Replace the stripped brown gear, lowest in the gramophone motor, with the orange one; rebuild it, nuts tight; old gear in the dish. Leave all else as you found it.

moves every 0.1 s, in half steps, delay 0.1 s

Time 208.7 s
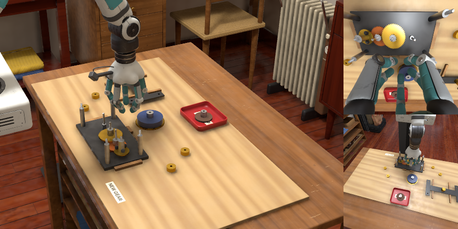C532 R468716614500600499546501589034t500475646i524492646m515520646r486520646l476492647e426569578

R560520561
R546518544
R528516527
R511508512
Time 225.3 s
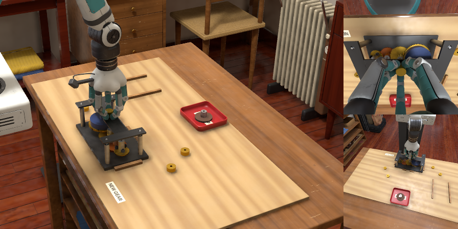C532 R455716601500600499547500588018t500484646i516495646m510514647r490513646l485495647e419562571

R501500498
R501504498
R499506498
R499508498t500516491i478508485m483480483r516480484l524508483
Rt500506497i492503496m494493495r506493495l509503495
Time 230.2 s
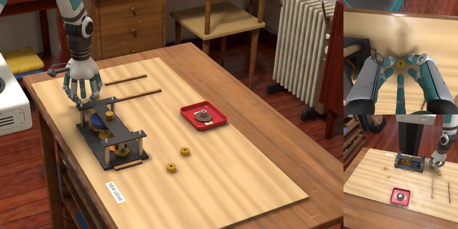C532 R430732647500600500540500592038t500473646i526492646m516522646r484521646l475492647e410579602

R499530498
R499518498
hold
hold
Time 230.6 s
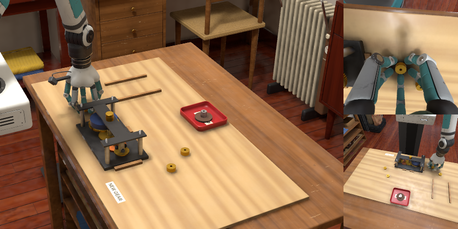C532 R429738646500600499540501592038t500473646i526492646m516522646r484521646l475492647e411583605

Rt500501500i499500500m499499500r501499500l502501500
Rt500505500i495501500m497496500r503496500l505502500
R501500498
Rt500505500i495502500m497496500r503496500l505502500
Rt500505500i495502500m497496500r503496500l505502500
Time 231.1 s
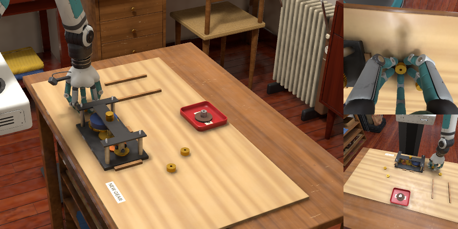C532 R430738646500600500540500592031t500477646i523492647m514519647r486519647l478493647e412584605

Rt500504500i495502500m497496500r503496500l505502500
Rt500505500i495502500m497496500r503496500l506502500
R498498499t500500499i498500499m500499499r501499499l502500499
Rt500509495i487504493m493489493r508490493l514504492
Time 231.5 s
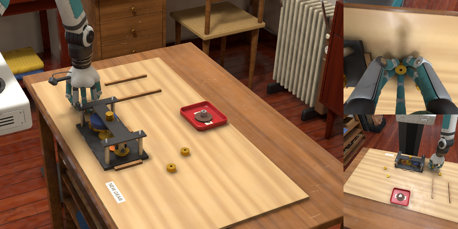C532 R430738646500600500540500592023t500481647i519494648m511516647r488516647l481494648e412584605

Rt500517490i476508484m486480484r515480484l525508483
Rt500523486i468510477m481474478r519474478l531510477
Rr518476479
Rm481476479l530508478
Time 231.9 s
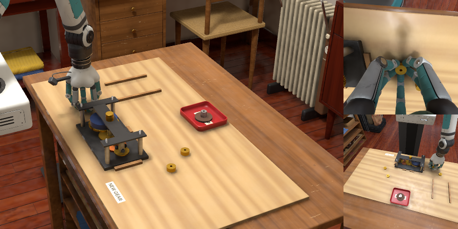C532 R430738647500600500540500592020t500482646i518495646m511514646r490514646l483495646e412584606

Ri470508478l530507478
hold
R499496498
R499486498
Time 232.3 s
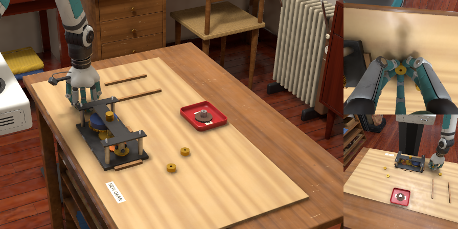C532 R429738647500600500540500592019t500482646i518495646m511514646r490513646l483496646e412584606

R499476496500496500500
R499464496500484500500
R500456492500468500500
R501452488500442500500
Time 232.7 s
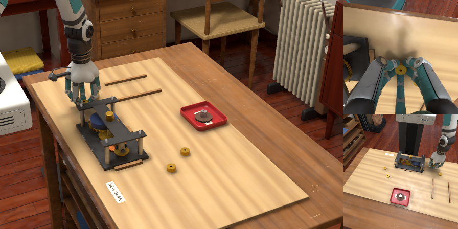C532 R429733646500600500532500595019t500482646i518495646m511514646r490513646l483495646e411581603

R501454482500418500500
R500456477500404500500
R501458473500400500500i469507478m481477480r519478480l530506478
R501462467500400500500
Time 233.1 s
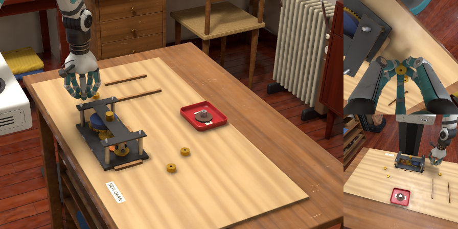C532 R430724643500600500481500598019t500482646i518495646m511514646r490513646l483495646e409573597

R502464465500400500500
R502466463500400500500
R503470461500400500500
R501472459498400499500
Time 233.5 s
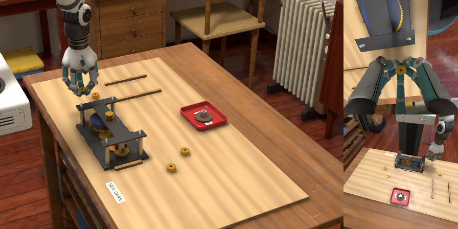C532 R430716635500600500414500551019t500482646i518495646m511514646r490513646l483495646e407566589

R501474459498400499500
R502476457500402500500
R503480455500402500500
R503486455500402500500i469506478m481478480l531506478
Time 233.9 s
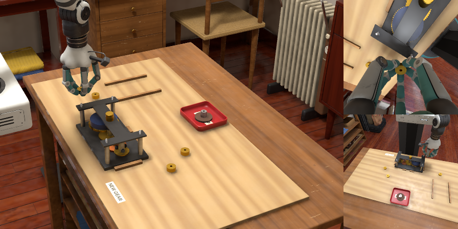C532 R431711627500600500402500481019t500482646i518495646m511514646r490513646l483495646e405561581

R503494455500410500500
R501504467500432500500
R501512482500456500500
R500510492498480499500
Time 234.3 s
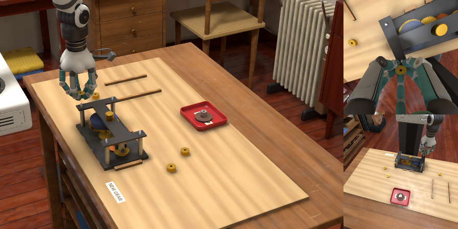C532 R431711619500600501429500430019t500482646i518495646m511514646r490513646l483495646e405559577

R499504496500494500500
hold
hold
hold
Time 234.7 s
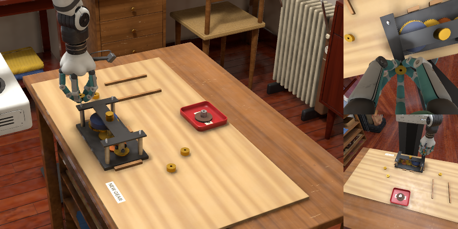C532 R432712619500600500433500426019t500482646i518495646m511514646r490513646l483495646e406559577

Rt500522486i468505477m480478480l531505478
R498502499
R498512499
R500516500
R501516498
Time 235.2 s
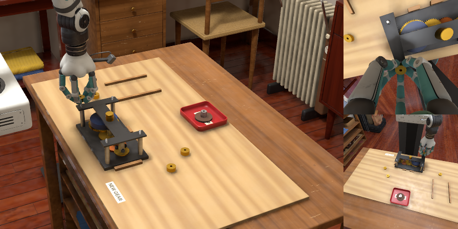C532 R431714619500600500433500426019t500482646i518494646m510514646r490513646l483495646e407560579

R499514496
R499514498
R499510498
hold
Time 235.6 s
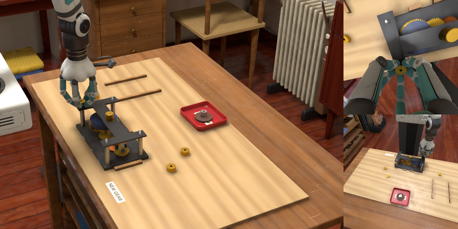C532 R432717619500600500433500426019t500482646i518494646m510514646r490513646l483495646e408562581

hold
R499500498500528500500
R499500498500558500500
R499500498500582500500
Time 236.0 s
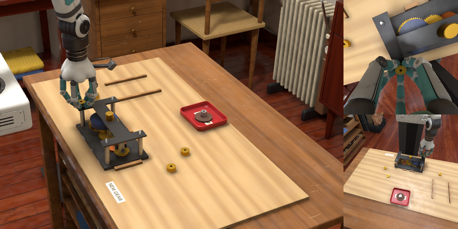C532 R432717619500600500423501436019t500482646i518494646m510514646r490513646l483495646e409563582

R498500499500598500500
R498500499500606500500m481478481r519479481l531504478
R501500498500608500500
R501500498500608500500
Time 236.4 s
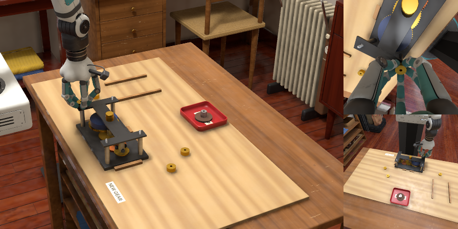C532 R432718619501600500400501502019t500482646i518494646m511514646r490513646l483495646e408563582

R501500498500608500500
R501500498502608501500
R501500498502608501500
R501500498500608500500
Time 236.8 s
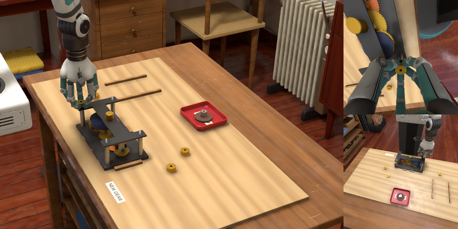C532 R432718619501600500432500573019t500482646i518494646m511514646r490514646l483495646e409563582

R499500498500608500500
R499500498500608500500
R499500498502608501500
R499500498502606501500
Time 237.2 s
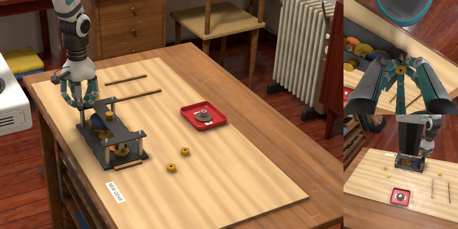C532 R432718619501600499495501600019t500482646i518494646m510514646r490514646l483495646e409563582

R499500498500606500500
R499500498500608500500
R499500498500608500500m480479481l532503478
R499500498500606500500
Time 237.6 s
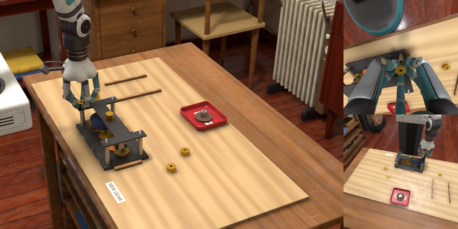C532 R432718619500600499567501574019t500482646i518494646m510514646r490514646l483495646e409563582

R499500498501606498500
R499500498502606499500
R499500498502606501500
R499500498500608500500
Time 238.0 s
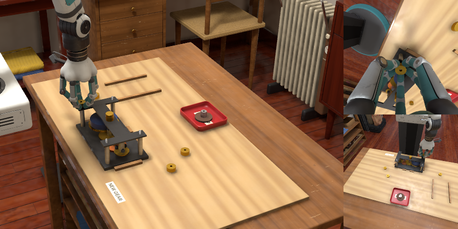C532 R432718619500600500600500494019t500483646i518494646m510514646r490513646l483495646e409563582

R499500498500608500500
R499500498500606500500
R499500498500606500500
R499500498501606498500
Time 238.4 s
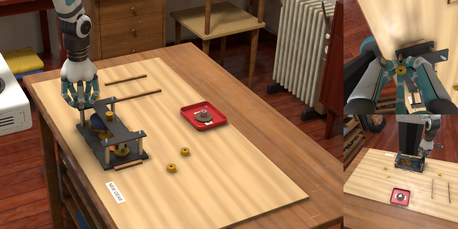C532 R432718619499600500573501431019t500482646i518494646m510514646r490513646l483495646e409563582

R499500498501606498500
R498500499500606500500t500520487i471507480m483481483r517481483l529505480
R498500499500596500500t500510495i485502493m492491494r509491494l514502493
R499500498500580500500t500499500i499500500m499500500r500499500l500500501
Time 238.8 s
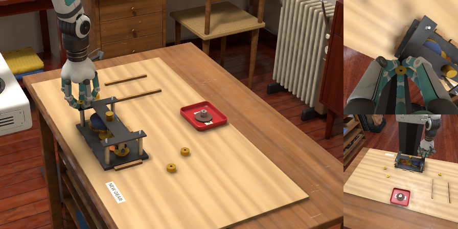C532 R432718619500600501493501400019t500483646i518495646m510514646r490514646l483495646e409563582

R499500498500550500500i500499500m500501500r499500500l500499500
R499500498500520500500t500499500i500500499l500499500
Ri500500499m500500499r500500499l500499499
Rt500499499i501499499m500501499r499501499l499499499
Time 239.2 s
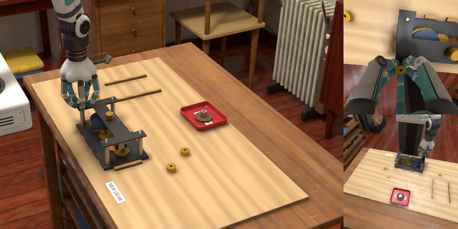C532 R431718619500600500463500407023t500480646i520494647m512516646r488515646l481495647e409563582

Rt500496499i503498499m502503499r498504499l496498499
Rt500495499i504498499m502504499r497504499l496498499
R499498498500496500500t500497500i503499500m501503500r498502500
R501498498500476500500t500499501m501502501r499502501
R501498498500448500500t500500501l498499501
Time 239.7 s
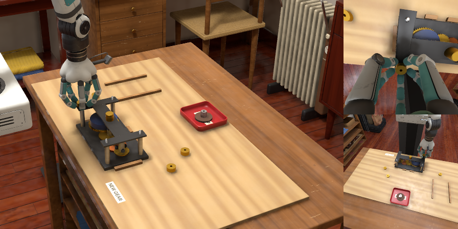C532 R431718619500600500465500406031t500476645i523492646m514519645r486518645l478493646e409563582

R501498498500422500500i500500501
R499498498500404500500r500501501
R499498498500396500500t500499500
R499498498500394500500
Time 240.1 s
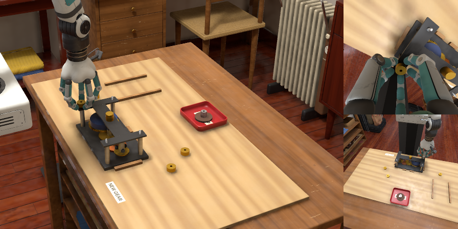C532 R432718619500600500517500401033t500476646i524492647m514520646r486520646l476492647e409563582

R501498498500394500500
R501498498500394500500
R501498496499394502500
R499498496499394502500
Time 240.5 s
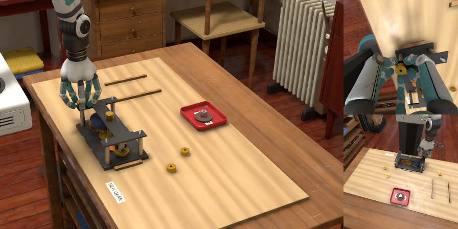C532 R432718619500600500582500443034t500475646i524492647m514520646r486520647l476492647e409563582

R499498498502394501500
R498498499502394501500
R499498498500394500500
R501498498500394500500
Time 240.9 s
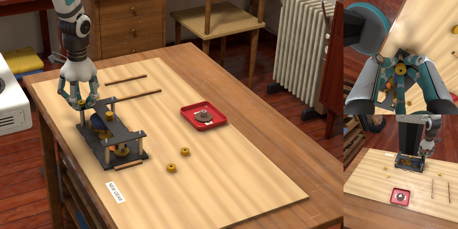C532 R432718619500600500598500518034t500475646i524492647m514520646r486520647l476492647e409563582

R501498498500394500500
R499498498500394500500
R499498498500394500500
R499498498500396500500
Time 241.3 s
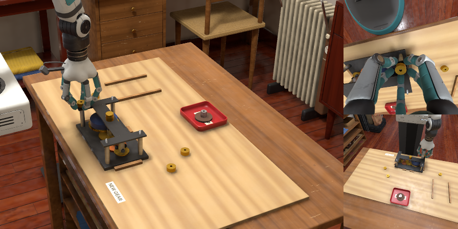C532 R432718619500600500557500582034t500475646i524492647m514520646r486520647l476492647e409563582

R501498498500396500500
R501498498500394500500
R499500498500394500500
R499500498500394500500
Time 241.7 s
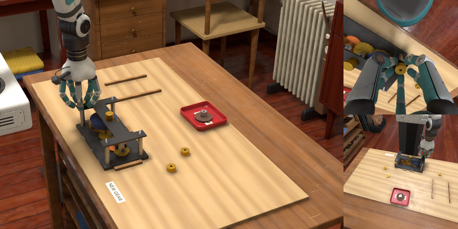C532 R432718619500600499492501600034t500475646i524492647m514520646r486520647l476492647e409563582

R499498498500394500500t500501500i498501500m500499500r501498500l501501500
R499498498502394501500t500504500i495502500m498496500r503495500l505502500
R499498496502396501500i495502500
R501498496500408500500t500504501i495502500r503495500l505502500
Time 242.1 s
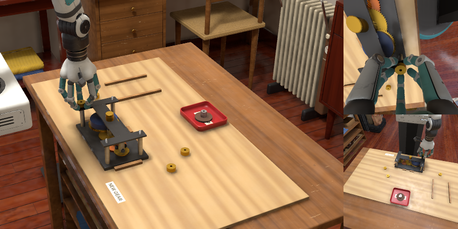C532 R432718619500600500417500556031t500476646i522493647m514519646r486519647l477493647e409563582

R501498498500424500500t500504500i494502499m497496500r504495499l505502499
R499498498500454500500t500505500i499500499r501499499l505502499
R499498498500486500500t500502500i499500499m497496500l503501500
R499498498500522500500t500504498i492502496m497496497r506494496l506502497
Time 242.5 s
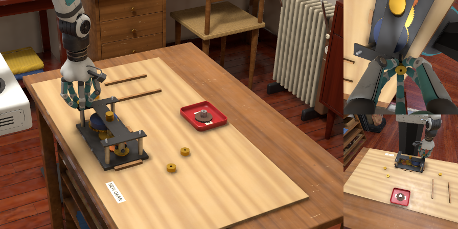C532 R432718619500600500400500505024t500480647i519494647m512516647r487515648l482494647e409563582

R499500498500552500500t500509495i485505493m493490493r511487492l513504493
R499500498500576500500t500513492i480507488m489486488r514482488l519505488
R499498498500594500500i481508489m489486490r512484489
R499498498500604500500m489487490
